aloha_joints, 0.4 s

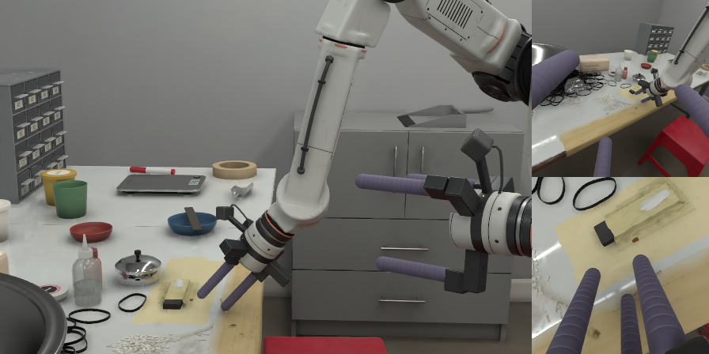R joints 123 -8 -4 112 42 32 138, 625 -334 32, 49 -42 -76, -29 -90 32, 43. L joints 124 67 35 123 61 -30 59, 574 108 298, 42 -90 -7, -84 -42 34, 116. Torso joints 767. Camera 1077 820 544, -42 -88 -24, -90 43 0
[2.165, 1.169, 0.611, 2.149, 1.066, -0.531, 1.025, 1.00, 2.146, -0.148, -0.072, 1.961, 0.732, 0.552, 2.415, 0.37, 0.767]

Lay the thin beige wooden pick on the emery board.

[2.164, 1.169, 0.612, 2.148, 1.067, -0.531, 1.024, 1.00, 2.144, -0.136, -0.078, 1.982, 1.015, 0.584, 2.333, 0.37, 0.767]
